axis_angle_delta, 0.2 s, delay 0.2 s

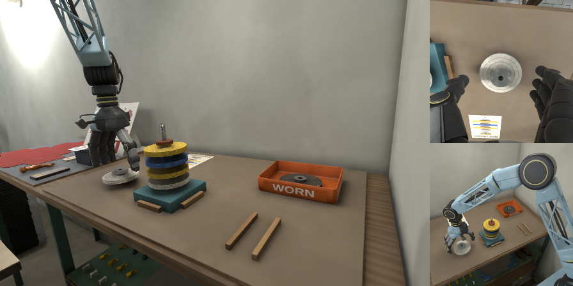R 634 333 85, 0 0 -100, 1 100 0, 137, tips 0 -82 176, 30 79 178, 0 79 178, -30 79 178. Base. Camera 230 -311 278, 81 54 -22, 54 -84 -7

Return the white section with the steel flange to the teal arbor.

position: 0.0 0.0 -3.4; gripper: 10.9; thumb: 0.0 1.3 0.0; index: 0.0 -1.7 0.0; middle: 0.0 -1.7 0.0; ring: 0.0 -1.7 0.0
base: 0.0 0.0 0.0
